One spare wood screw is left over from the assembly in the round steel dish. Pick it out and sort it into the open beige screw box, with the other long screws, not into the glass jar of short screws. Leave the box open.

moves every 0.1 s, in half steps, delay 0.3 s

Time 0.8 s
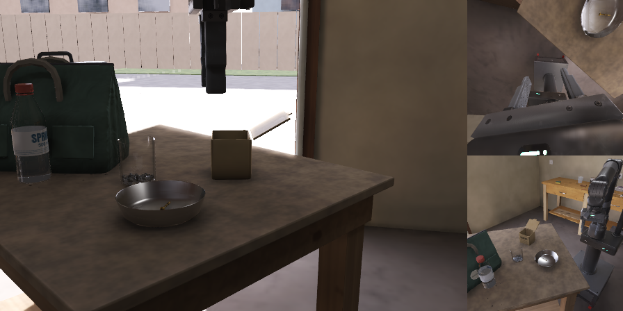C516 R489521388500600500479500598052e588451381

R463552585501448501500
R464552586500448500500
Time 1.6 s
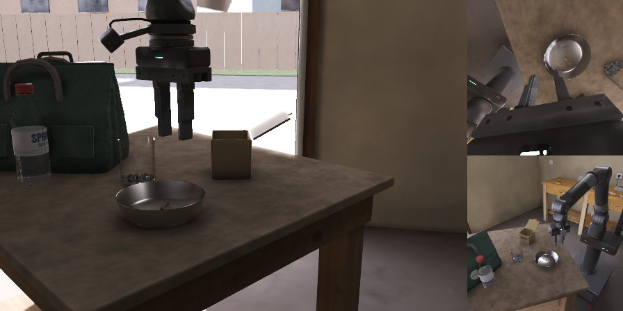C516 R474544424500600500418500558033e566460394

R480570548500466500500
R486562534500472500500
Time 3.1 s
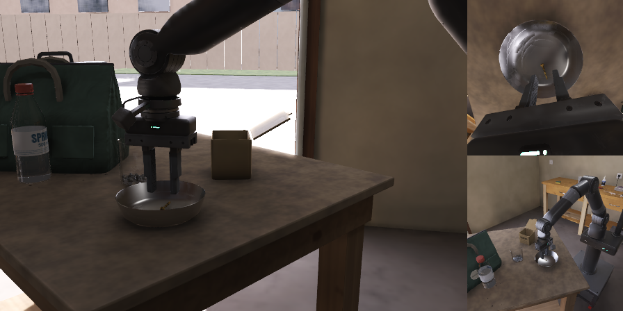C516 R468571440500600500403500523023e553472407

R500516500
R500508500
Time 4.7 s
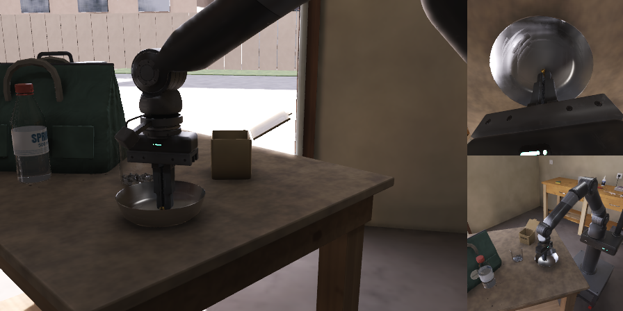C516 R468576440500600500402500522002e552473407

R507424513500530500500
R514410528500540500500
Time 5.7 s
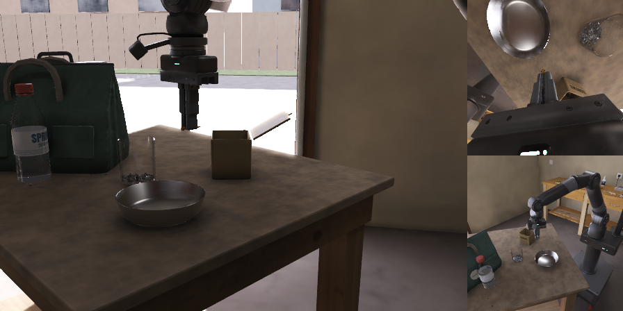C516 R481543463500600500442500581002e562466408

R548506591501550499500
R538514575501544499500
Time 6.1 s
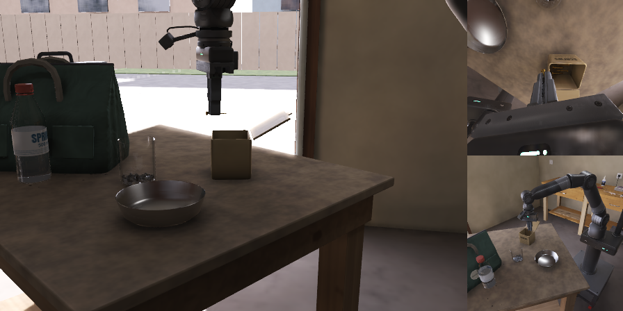C516 R491542484500600500480500598002e562468415

R511524517500510500500
R503516506
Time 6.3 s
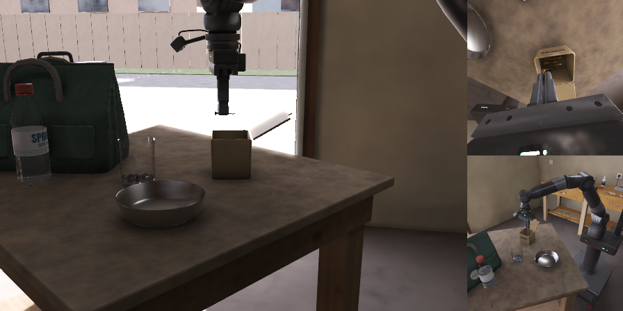C516 R494544490500600500494500600002e561470417

hold
hold
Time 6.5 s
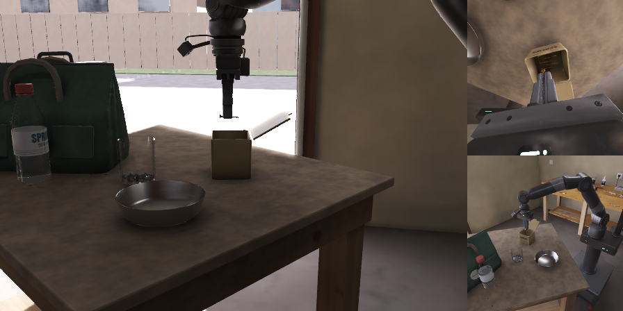C516 R496547492500600500498500600002e561471419

hold
hold
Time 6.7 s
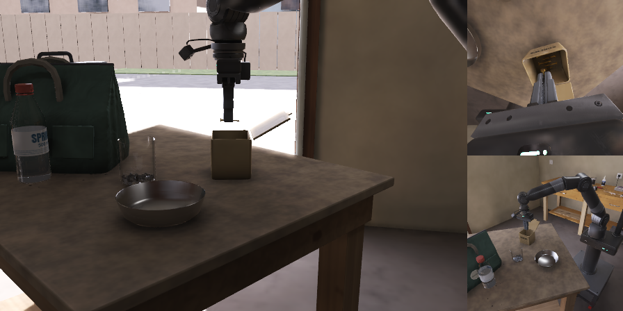C516 R496548493500600500498500600002e561471419

R503516503
R504538507
R504560507
R503572503
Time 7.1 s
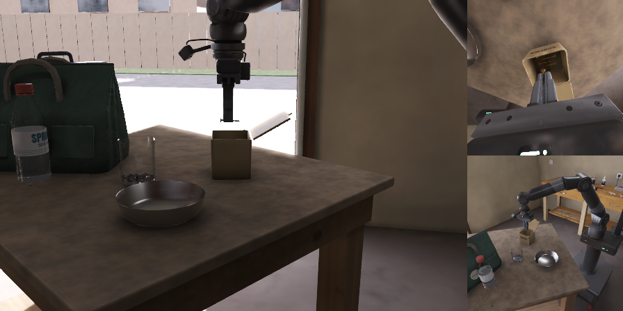C516 R496549493500600500498500600002e561471419

R501576501
R500568500
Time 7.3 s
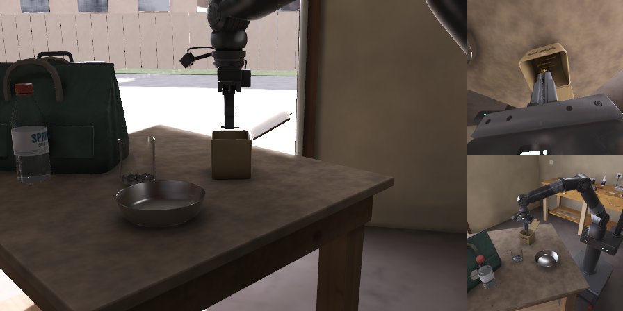C516 R496555494500600500498500600002e560472420

R500556500
R500544500
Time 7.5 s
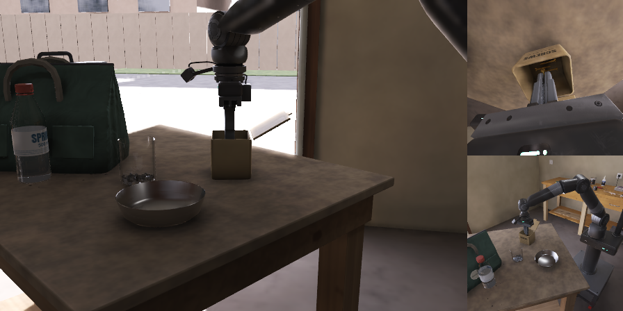C516 R497563494500600500498500600002e558474421

R500528500
R500516500
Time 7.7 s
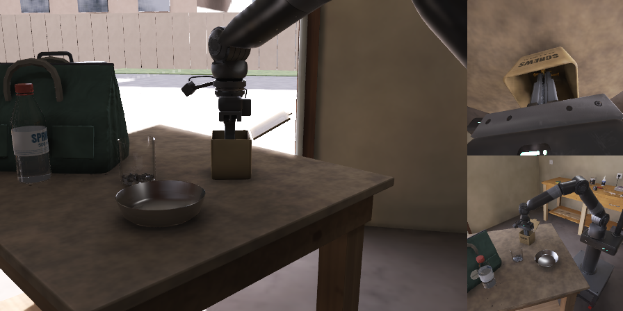C516 R497570494500600500498500600002e557476422

R500508500
hold
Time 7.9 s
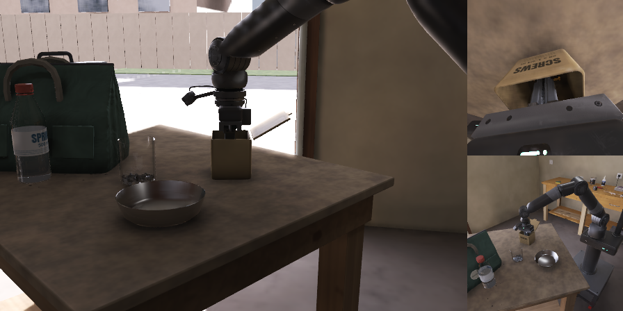C516 R496573494500600500498500600002e556476423

hold
R500500500500500500514
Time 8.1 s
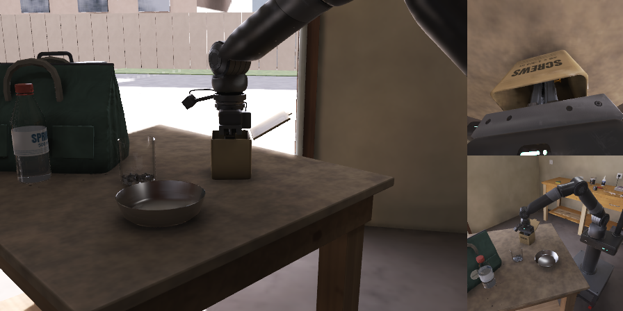C516 R496574494500600500498500600002e556477423

hold
hold
hold
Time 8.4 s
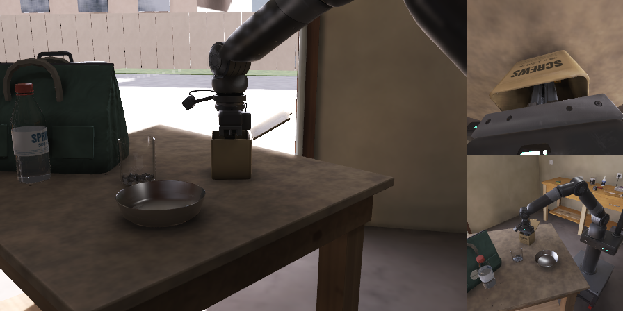C516 R496574494500600500498500600002e556477423

hold
hold
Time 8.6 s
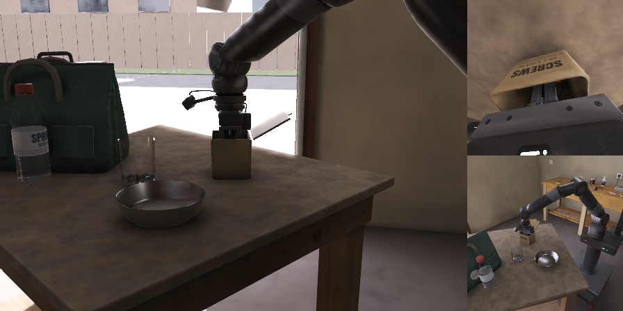C516 R496574494500600500498500600011e556477423

R500496500
R500484500
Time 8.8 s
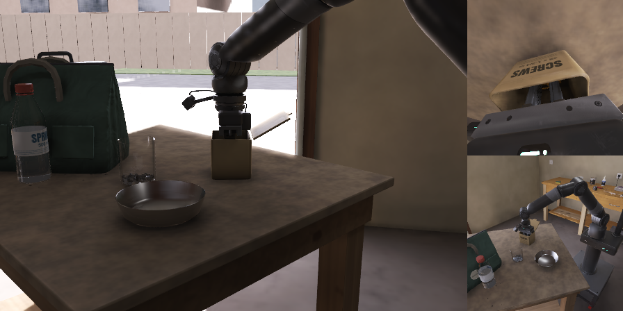C516 R496574494500600500498500600016e556477423

R500468500
R500448500e506488486
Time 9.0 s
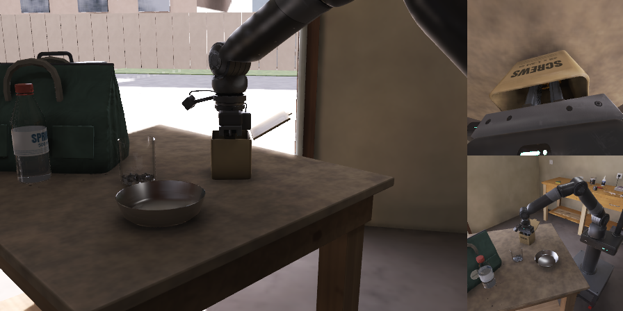C516 R496574494500600500498500600016e556477423

R500430500500500500540
R500418500500500500540
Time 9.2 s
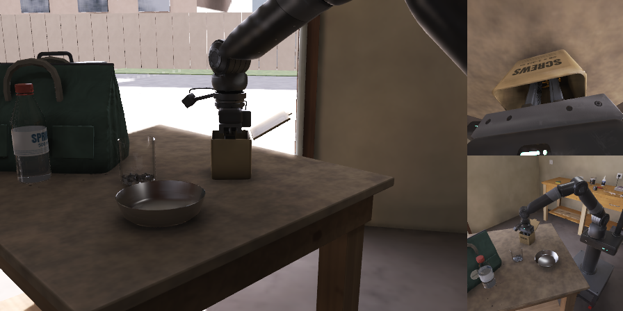C516 R496571494500600500498500600016e557476423

R500414500500500500540
R499412499500500500540
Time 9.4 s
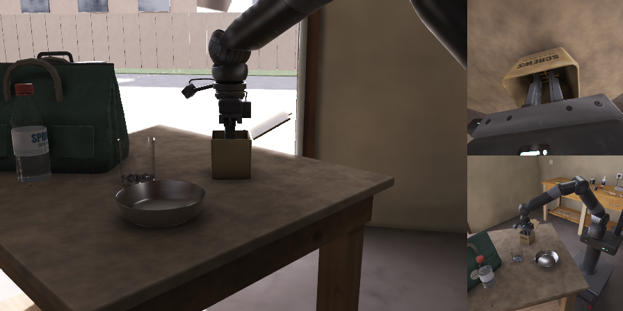C516 R496564494500600500498500600016e558474421

R500414500500500500540
R500424500500500500540
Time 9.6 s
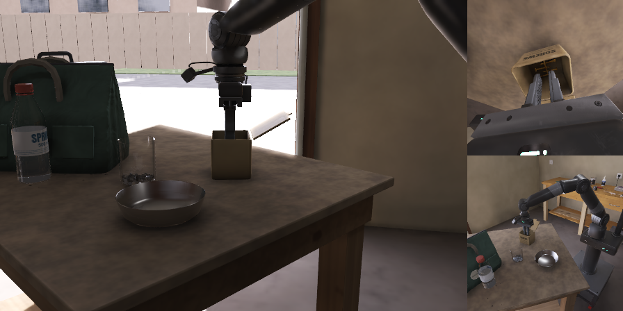C516 R496555494500600500498500600016e560472420

R500436500500500500540
R500454500499500499540
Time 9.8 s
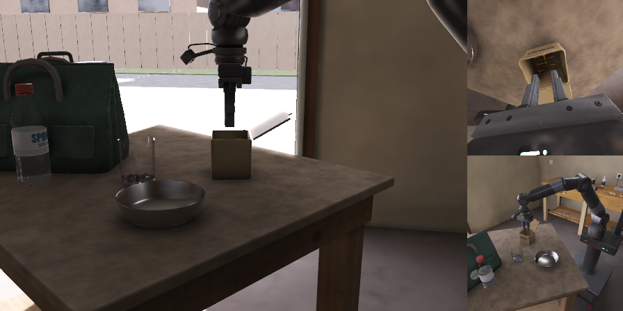C516 R496546494500600500498500600034e561471419

R501466501499500499540
R499482501500500500540
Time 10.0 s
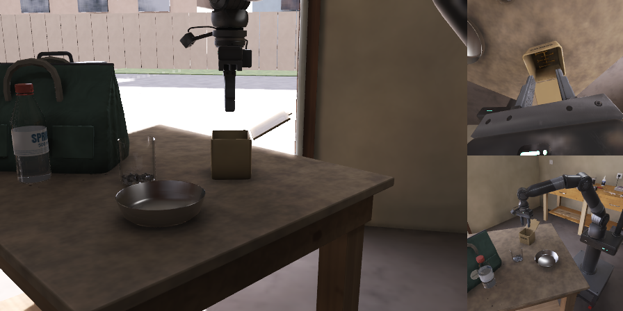C516 R496538494500600500498500600052e562470418

R500494500500500500540
hold
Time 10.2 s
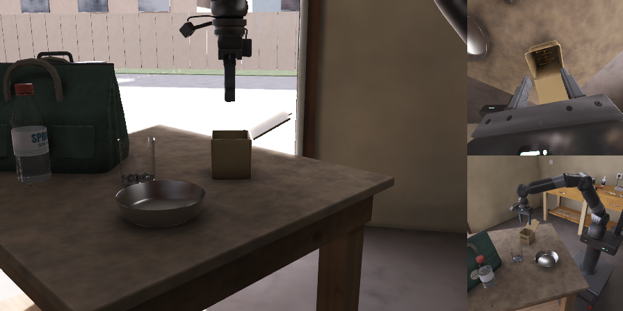C516 R497535494500600500498500600070e562470419

hold
hold
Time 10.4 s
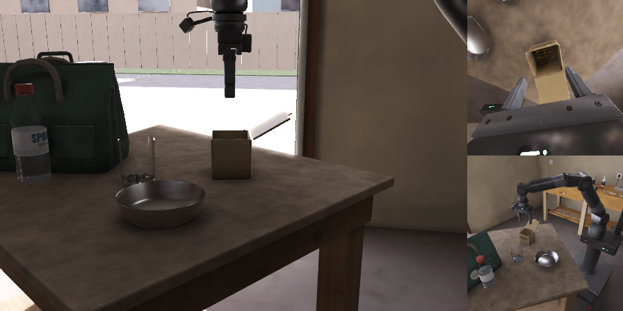C516 R496534494500600500498500600088e562470419

hold
hold
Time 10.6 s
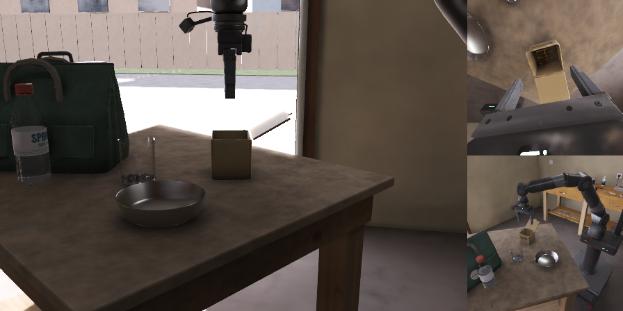C516 R497534494500600500498500600106e562470419

hold
hold
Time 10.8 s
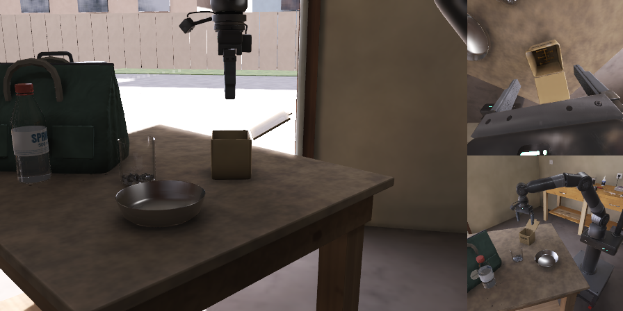C516 R497534494500600500498500600110e562470419

hold
hold
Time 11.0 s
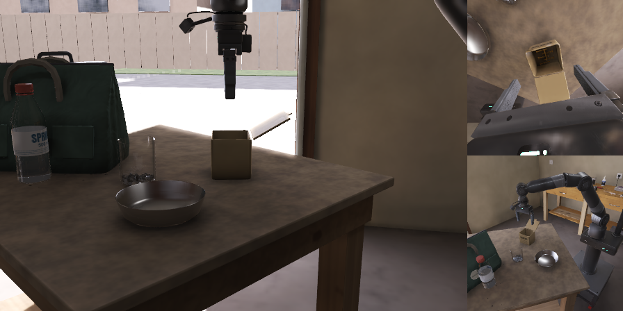C516 R497534494500600500498500600110e562470419

hold
hold
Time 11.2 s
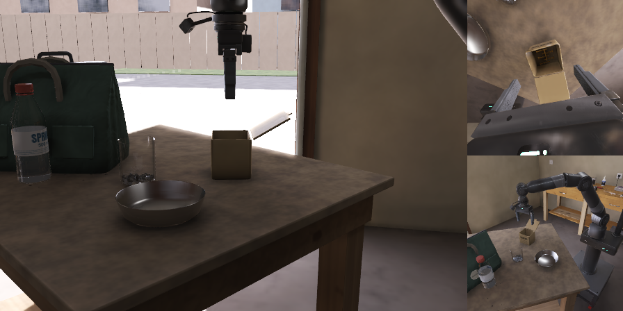C516 R497534494500600500498500600110e562470419

hold
hold
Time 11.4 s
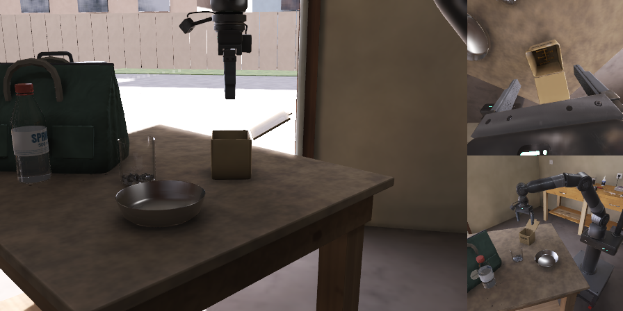C516 R497534494500600500498500600110e562470419

done
